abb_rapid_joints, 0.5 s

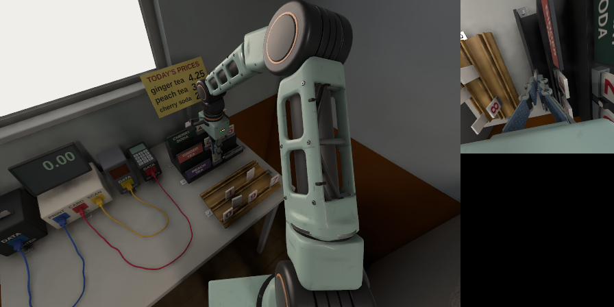R joints 4 43 26 94 -24 48 -91, 549 132 56, 0 0 -100, 84 54 0, 4. Torso joints 342. Base. Head -5 48. Camera -2 128 665, 67 -6 -74, -9 -100 0
MoveAbsJ [4.3,43.5,26.2,93.8,-24.2,48.3,-90.7], vmax, fine, tool0;
g_MoveTo 4.4;
Set_torso [342.3];
Set_base [0.0,0.0,0.0];
Set_head [-5.2,48.1];

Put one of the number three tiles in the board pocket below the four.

MoveAbsJ [4.2,43.6,26.2,93.9,-24.3,48.0,-90.7], vmax, fine, tool0;
g_MoveTo 14.4;
Set_base [-0.2,0.2,0.0];
